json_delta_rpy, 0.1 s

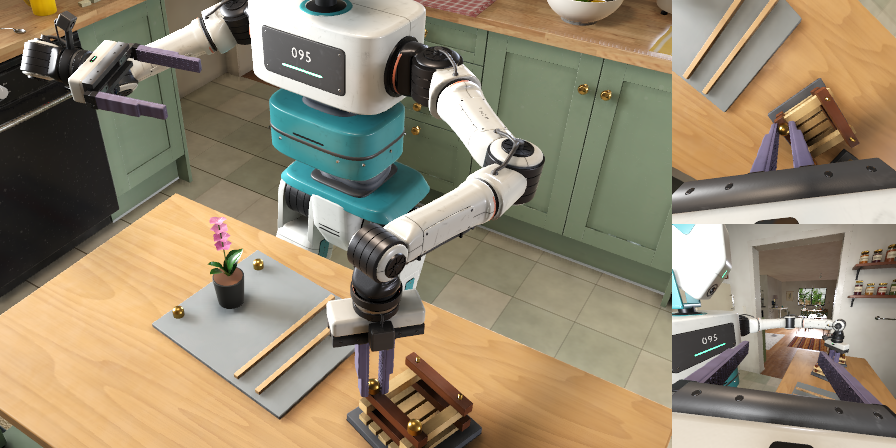R 412 -54 382, -37 93 -7, 93 35 -13, 128. L 536 446 93, 0 0 -100, -75 67 0, 19. Base. Camera 1130 837 952, -62 -48 -61, -61 80 -1

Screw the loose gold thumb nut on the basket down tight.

{"left": {"rotation": {"roll": 0.0, "pitch": 0.0, "yaw": -11.8}, "grip": 0.00}}
